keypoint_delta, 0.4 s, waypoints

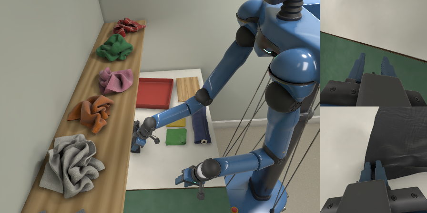R -238 1076 830, -52 86 1, 1 -1 100, 12. L 21 1008 557, -52 83 21, 85 53 -1, 39. Base. Camera 1855, -5 68 73, 100 8 0

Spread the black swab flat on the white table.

R523499456508505493508505502 L500500500 B500500500
